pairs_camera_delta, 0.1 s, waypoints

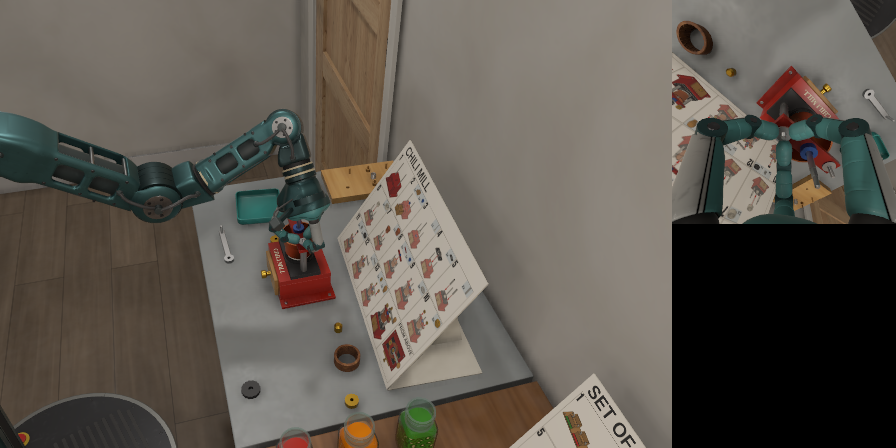R -65 38 1260, -3 74 67, -51 -59 63, 14, tips 0 -16 136, 13 8 136, -13 7 136. Base. Camera 1025, 3 -74 -67

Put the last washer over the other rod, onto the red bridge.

position x=+0 y=+3 z=+3 rotation rx=+0.5 ry=+0.2 rz=-0.1 grip=-14 thumb thumb_x=+0 thumb_y=+3 thumb_z=-2 index index_x=-2 index_y=-3 index_z=-2 middle middle_x=+2 middle_y=-3 middle_z=-2 | base forward=-1 left=+0 turn_left=+0.0
